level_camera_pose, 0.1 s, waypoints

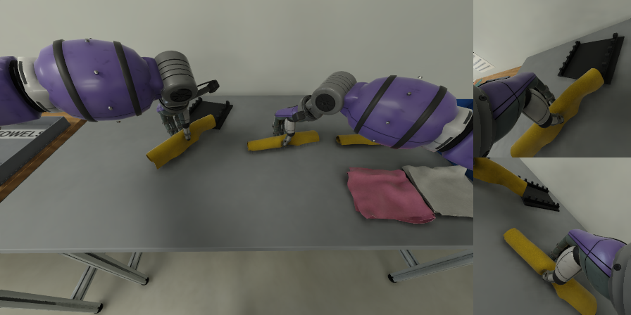R 148 359 438, 0 100 0, -43 0 90, 23, tips 16 24 125, 19 64 126, 3 61 126, -13 58 121. L -168 320 419, 0 100 0, 62 0 -78, 22, tips 20 -22 125, 20 -61 126, 3 -57 127, -13 -53 122. Base. Head 0 46. Camera 1238, 0 72 70, 100 0 0
R537590359500600500457500590023t500500500i500500500m500500500r500500500 L458580355500600500562500422022t500500500i500500500m500500500r500500500 B500500500 E500500

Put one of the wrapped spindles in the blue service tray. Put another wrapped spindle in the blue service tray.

R537587359500600500457500590010t503542483i501476491m501489495r501495498 L458580355500600500562500422009t499463487i500521492m501513494r501504498 E500499
